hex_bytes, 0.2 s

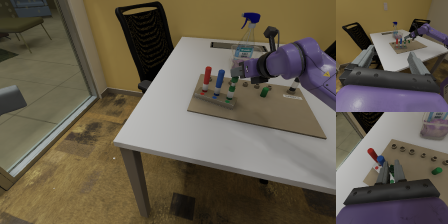R 244 260 526, -23 55 80, 96 -1 28, 17. L -227 102 189, 62 8 78, 76 20 -62, 94. Base. Camera 1126, 0 65 76, 100 0 0

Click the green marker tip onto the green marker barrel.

76080186A800800800FF0800800800800800800000800800800
